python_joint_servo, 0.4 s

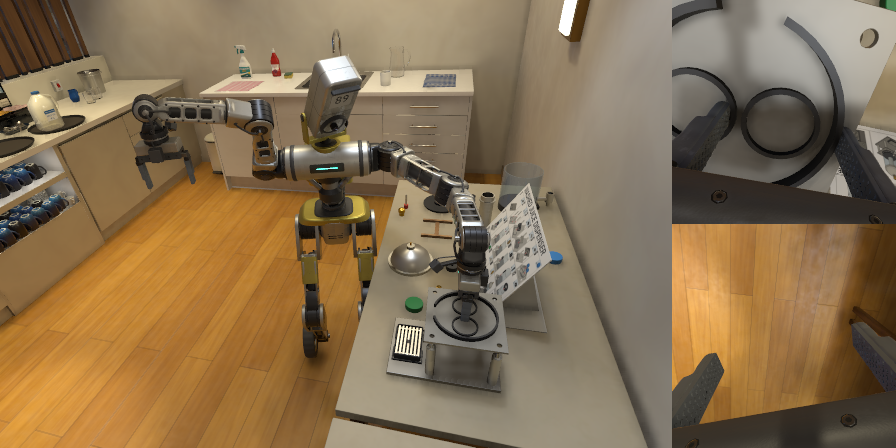R joints 142 -13 98 79 41 103 106, 346 -429 461, 0 0 -100, -10 100 0, 110. L joints 86 35 -72 44 -103 98 -97, 591 357 168, 0 0 -100, -97 25 0, 88. Torso joints 364. Base. Camera 1345 80 941, -83 -5 -55, 0 100 -8
right.servo_j([2.479, -0.224, 1.706, 1.382, 0.709, 1.805, 1.843])
right.gripper.move(0.110)
left.servo_j([1.492, 0.605, -1.264, 0.763, -1.805, 1.705, -1.689])
left.gripper.move(0.088)
torso.move(0.364)
base.move(0.000, 0.000, 0.000)

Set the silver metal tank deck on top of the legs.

right.servo_j([2.480, -0.224, 1.706, 1.384, 0.709, 1.804, 1.841])
left.servo_j([1.457, 0.612, -1.266, 0.779, -1.806, 1.666, -1.681])
left.gripper.move(0.078)
